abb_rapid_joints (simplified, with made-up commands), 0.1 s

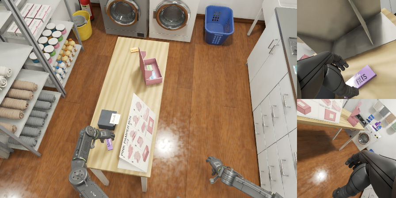R joints 106 77 -126 136 46 -48 56, 419 -233 133, 0 0 -100, 94 34 0, 66, tips 13 0 104, 18 78 105, 4 78 105, -10 79 102, -23 80 90. L joints 65 58 -79 54 124 -66 -86, 548 419 56, 1 1 -100, -40 91 0, 53, tips 13 -6 105, 18 -71 105, 3 -72 105, -10 -72 102, -23 -72 92. Torso joints 779. Base. Camera 58 108 1448, 52 5 -86, 10 -99 1
T_ROB_R: MoveAbsJ [106.4,76.6,-126.1,135.7,46.4,-47.8,56.1], v10, fine, tool0;
T_ROB_R: g_MoveTo 65.7;
T_ROB_R: Set_thumb [13.1,0.0,104.5];
T_ROB_R: Set_index [17.6,78.3,105.4];
T_ROB_R: Set_middle [3.6,78.3,105.4];
T_ROB_R: Set_ring [-10.3,78.7,101.9];
T_ROB_R: Set_little [-23.4,80.0,89.8];
T_ROB_L: MoveAbsJ [65.4,58.3,-79.5,53.5,124.4,-65.7,-85.6], v10, fine, tool0;
T_ROB_L: g_MoveTo 52.9;
T_ROB_L: Set_thumb [12.8,-6.0,105.0];
T_ROB_L: Set_index [17.7,-71.4,105.4];
T_ROB_L: Set_middle [3.4,-71.7,105.3];
T_ROB_L: Set_ring [-10.4,-71.9,102.1];
T_ROB_L: Set_little [-23.2,-72.0,91.7];
Set_torso [779.2];
Set_base [0.0,0.0,0.0];

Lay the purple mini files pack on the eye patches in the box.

T_ROB_R: MoveAbsJ [106.2,76.5,-126.1,135.7,46.2,-47.6,56.3], v10, fine, tool0;
T_ROB_R: g_MoveTo 65.8;
T_ROB_R: Set_index [17.5,77.7,105.3];
T_ROB_R: Set_middle [3.6,78.1,105.4];
T_ROB_R: Set_ring [-10.3,78.5,101.9];
T_ROB_R: Set_little [-23.3,80.3,89.9];
T_ROB_L: MoveAbsJ [62.6,55.9,-80.1,49.9,126.3,-63.7,-89.2], v150, fine, tool0;
T_ROB_L: g_MoveTo 47.1;
T_ROB_L: Set_thumb [12.7,-8.5,105.0];
T_ROB_L: Set_index [17.7,-67.9,105.4];
T_ROB_L: Set_middle [3.3,-68.2,105.3];
T_ROB_L: Set_ring [-10.4,-68.3,102.1];
T_ROB_L: Set_little [-23.4,-70.1,91.3];
Set_torso [780.4];
Set_base [-0.1,0.0,0.0];
